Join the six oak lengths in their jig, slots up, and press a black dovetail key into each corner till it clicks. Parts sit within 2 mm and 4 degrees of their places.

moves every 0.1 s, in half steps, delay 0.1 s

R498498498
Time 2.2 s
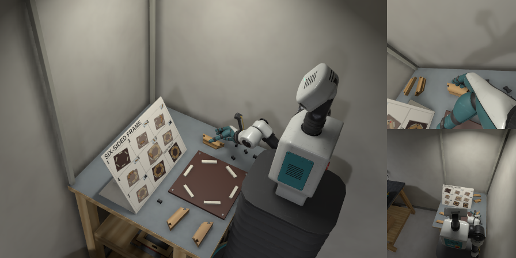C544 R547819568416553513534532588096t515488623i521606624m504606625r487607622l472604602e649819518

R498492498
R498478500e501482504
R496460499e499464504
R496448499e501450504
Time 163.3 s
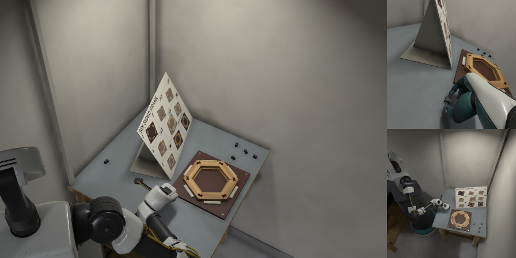C544 R489841493480597514554500584014t516525624i516566624m506543573r490541565l479539559e515786390

R498498502t500504501i500498501m500500501
Rt500504500
Rt500505500i500495500
Rt500506500i500494500
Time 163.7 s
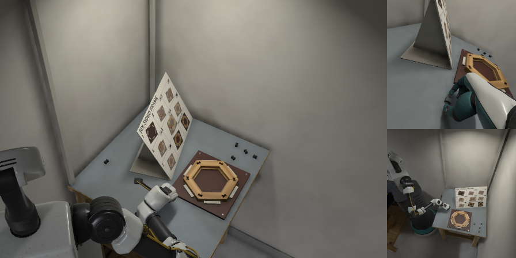C544 R489841493480597514554500584013t515527625i515567626m506543574r490540566l478539560e514786390

Ri500494500
Rt499504500i500494500
Rt500505500i501494500
Rt500505500i501494500
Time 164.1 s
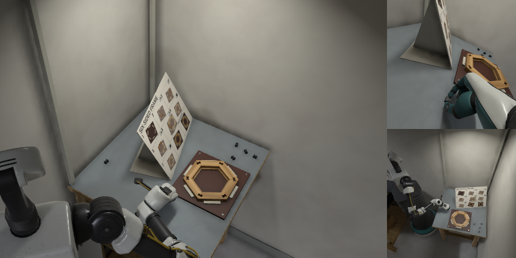C544 R489841493480597514554500584004t515533625i516560626m506544574r490540566l478539560e514786390

Rt500505500i501494500
Rt500502500
Rt500505498i500494498m500500499l501500499
Rt501510497i501490496m500500497r500500497l501500497
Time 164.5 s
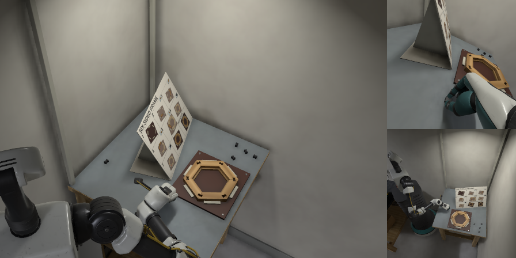C544 R489841493480597514554500584000t515536625i516556627m506544574r490540566l478539560e514786390

Rt501513495i502488495
Rm500500497r500500497l501500497
R502488502t501513496i502488496m500500497r500500497l501500497
R505470503m500500497
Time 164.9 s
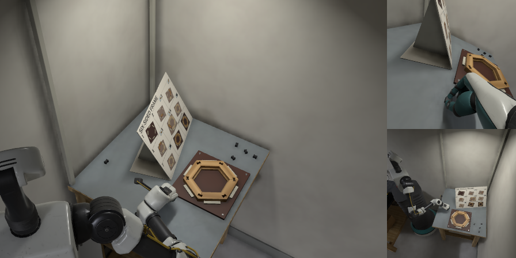C544 R489841493480597514554500584000t515537624i516555626m506544571r490540563l479539557e514786390

R516450513500504498500i502487495m500500497r500500497l500500498
R527434526501512496500t502512496m500500497r500501497l500500498
R544436543501520494500
R564452556502526490500m500500497r500501497l500501498
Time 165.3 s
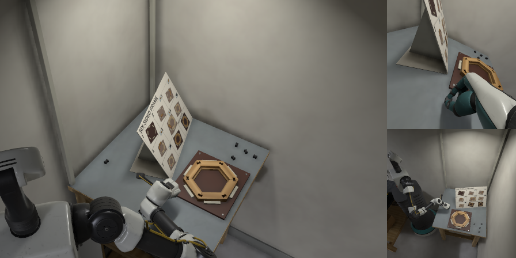C544 R492835494480597514556499583000t515537624i516555626m506544568r490540560l479539554e523776395

R579472563504530491500
R588486560503530495500m500500497r500501498
R593494557505530497500m500501498l500501499
R596496552505532495500
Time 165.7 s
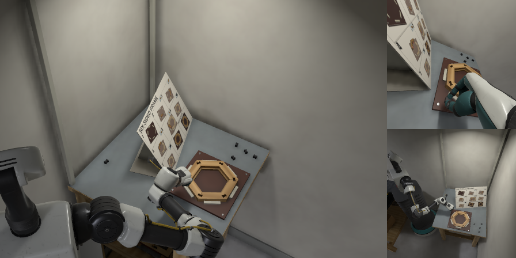C544 R508827506489598519571495570000t515537624i516555626m506544564r490541557l479540552e526770405

R598496548505534495500r499501499l500501499
R600492542505534495500
R600488538505534497500
R602482532503534496500
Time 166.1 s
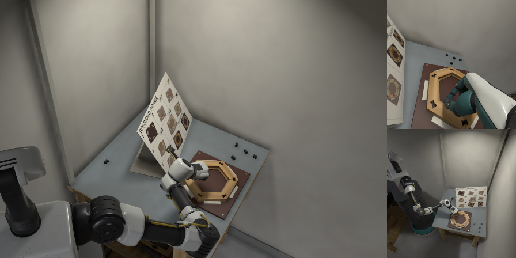C544 R525827515494597523583492556000t515537624i516555626m506545563r490542556l478541551e523773411

R605478525500536498500
R606476519500538502500
R602478510499538504500
R597482503499538506500
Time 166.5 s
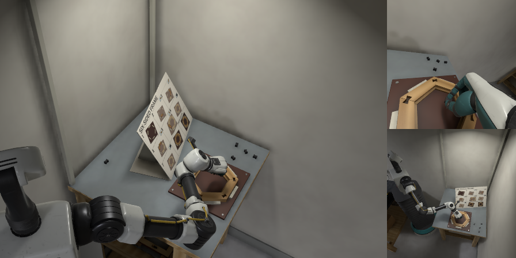C544 R548823522501597525594491532000t515537624i516555626m506545563r490542556l478542551e521774420

R586496497500536508500
R573516492500534510500
R549536491500526510500
R522546492
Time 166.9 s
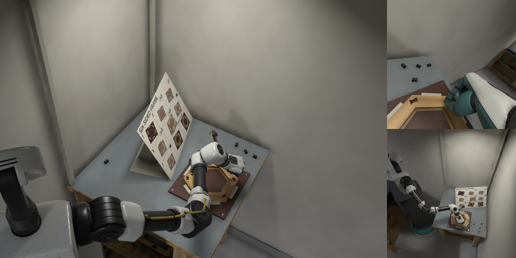C544 R566823522501597524600497509000t515537624i516555626m506545563r490542556l478542551e517773429

R503538496
R496518497500502498500
R496502497t502509497i502491497r500501500
Rt501506498i501494498m500500501r500500501l500500501
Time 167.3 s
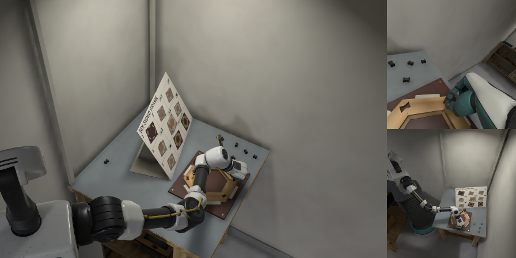C544 R569830521499597524600500502000t515537624i516555626m506545563r490542556l478542551e512776433

Rm500499502r500500502
Rt501507498r500499502l501499502
Rm500499502r500499502
R499494496
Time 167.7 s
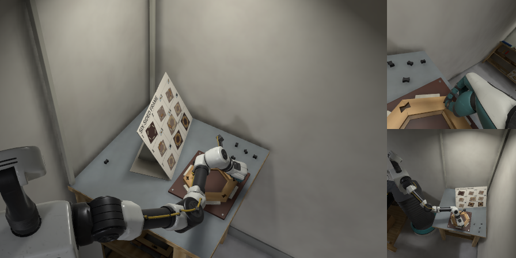C544 R569830521500597524600500502000t515536624i516555626m506544565r490542558l478541552e512776433

hold
hold
hold
R497502495502506492500
